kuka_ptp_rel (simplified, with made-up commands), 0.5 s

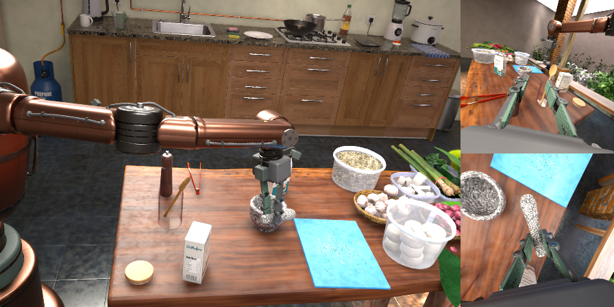R joints 79 77 -79 40 -85 79 -23, 660 -684 170, 5 -18 -98, 6 -98 19, 24. L joints 28 22 -36 114 -124 29 -25, 501 -166 211, 42 -90 -7, -91 -42 -4, 44. Torso joints 284. Camera -107 -1293 873, 61 64 -47, 76 -64 10

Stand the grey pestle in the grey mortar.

R: PTP_REL {A1 6.02, A2 -0.20, A3 -1.78, A4 3.25, A5 -6.94, A6 2.79, A7 -14.96}
R: GRIP(0.0)
L: PTP_REL {A1 0.02, A2 0.01, A3 -0.02, A4 -0.05, A5 0.05, A6 -0.03, A7 -0.03}
